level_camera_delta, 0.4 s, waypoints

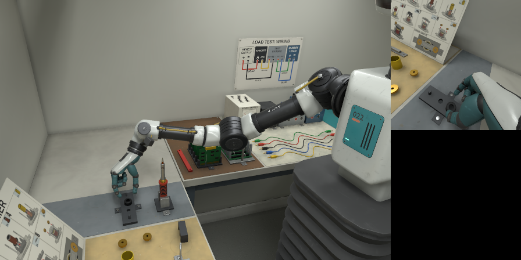R -223 644 791, 18 92 -35, -89 0 -45, 23, tips 15 21 125, 15 73 125, 6 43 74, -10 40 66, -22 39 60. Base. Camera 705, 1 45 89, 100 -3 0

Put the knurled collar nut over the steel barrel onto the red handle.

R500521501500500500501t500500500i500500500m500500500r500501499l500500499 B500500500
